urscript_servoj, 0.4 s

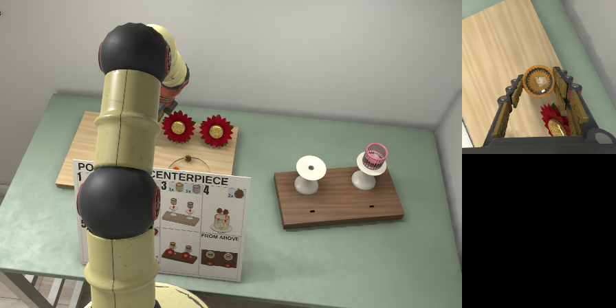R joints -2 35 23 84 43 33 82, 708 130 87, 17 38 -91, 91 -42 0, 54. Torso joints 250. Base. Camera -149 -169 1135, 59 3 -81, 8 -100 2
servoj([-0.0389, 0.6093, 0.4058, 1.4735, 0.7474, 0.5771, 1.4226])
rq_move(151)
set_torso([0.250])
set_base([0.000, 0.000, 0.0000])

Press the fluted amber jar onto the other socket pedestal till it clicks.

servoj([-0.0617, 0.4358, 0.3688, 1.6182, 0.6824, 0.5588, 1.6472])
rq_move(177)
set_base([0.000, 0.000, -0.0001])
